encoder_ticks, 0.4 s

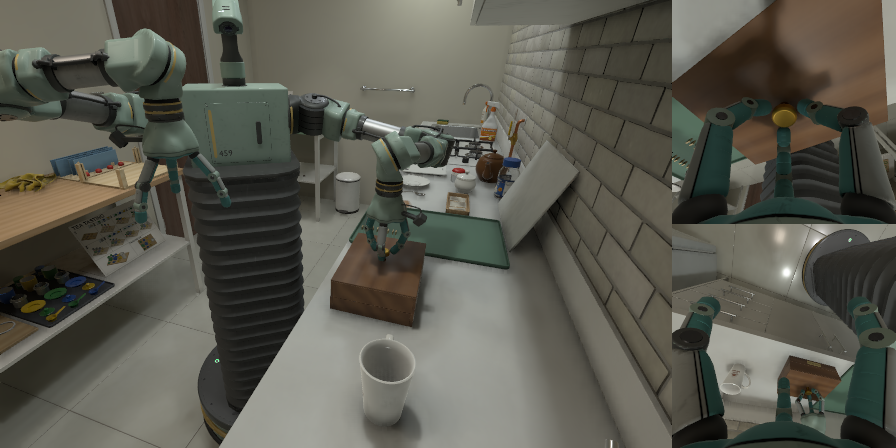R joints 108 33 -86 113 -111 119 86, 423 -122 283, 0 0 -100, -70 71 0, 142, tips 0 -82 146, 71 41 146, -71 41 146. L joints 69 58 -66 117 -141 125 -21, 425 305 112, -1 1 -100, 84 -55 -1, 34, tips 0 26 146, 21 -13 146, -21 -13 146. Torso joints 461. Base. Camera 1082 -7 533, -86 25 -44, 27 96 1
3280,2422,1068,3328,782,3404,3027,142,0,-82,146,71,41,146,-71,41,146,2828,2712,1292,3383,442,3466,1813,34,0,26,146,21,-13,146,-21,-13,146,461,0,0,2048

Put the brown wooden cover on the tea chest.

3280,2422,1068,3328,782,3404,3027,142,0,-82,146,71,41,146,-71,41,146,2827,2714,1292,3381,442,3464,1811,42,0,29,147,26,-15,147,-25,-14,146,461,0,0,2048
